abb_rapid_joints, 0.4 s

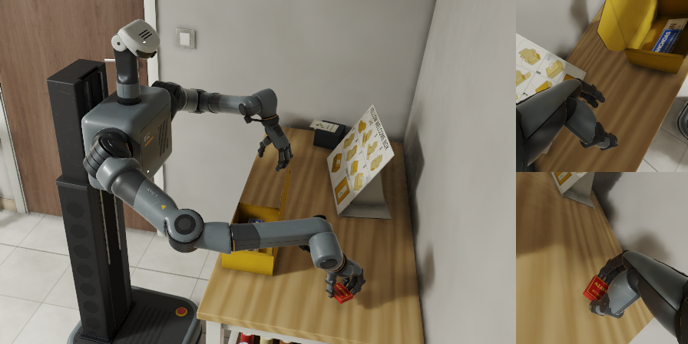R joints 59 34 -41 54 78 -61 -33, 743 -181 838, 0 -1 -100, 63 77 -1, 40, tips 17 16 123, 26 73 125, 6 72 124, -15 70 120. L joints -5 65 6 137 66 -88 18, 429 309 919, -23 9 -97, -90 36 25, 69, tips 17 -4 124, 27 -89 125, 6 -89 125, -16 -89 121. Torso joints 601. Base. Camera 713 -1281 1870, -17 83 -53, 97 24 6
T_ROB_R: MoveAbsJ [58.8,34.1,-41.1,54.5,78.2,-60.9,-33.3], vmax, fine, tool0;
T_ROB_R: g_MoveTo 40.1;
T_ROB_R: Set_thumb [16.7,15.6,123.5];
T_ROB_R: Set_index [25.9,72.8,124.8];
T_ROB_R: Set_middle [5.6,71.6,124.3];
T_ROB_R: Set_ring [-14.6,69.9,120.4];
T_ROB_L: MoveAbsJ [-4.6,64.6,6.3,137.4,65.9,-87.7,17.8], vmax, fine, tool0;
T_ROB_L: g_MoveTo 68.5;
T_ROB_L: Set_thumb [17.1,-4.0,123.6];
T_ROB_L: Set_index [27.4,-89.0,124.9];
T_ROB_L: Set_middle [5.6,-89.0,124.5];
T_ROB_L: Set_ring [-16.4,-89.4,121.2];
Set_torso [601.5];
Set_base [0.0,0.0,0.0];

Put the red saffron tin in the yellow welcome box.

T_ROB_R: MoveAbsJ [55.1,43.5,-38.2,71.5,76.2,-66.2,-21.1], vmax, fine, tool0;
T_ROB_R: g_MoveTo 25.5;
T_ROB_R: Set_thumb [17.9,32.6,120.7];
T_ROB_R: Set_index [25.0,62.7,122.4];
T_ROB_R: Set_middle [5.6,66.3,122.7];
T_ROB_R: Set_ring [-14.7,68.0,120.3];
T_ROB_L: MoveAbsJ [-4.7,64.6,6.3,137.6,65.8,-87.7,18.0], vmax, fine, tool0;
T_ROB_L: g_MoveTo 68.7;
T_ROB_L: Set_thumb [16.3,-4.0,123.6];
T_ROB_L: Set_index [27.7,-89.2,124.9];
T_ROB_L: Set_ring [-16.7,-89.5,121.2];
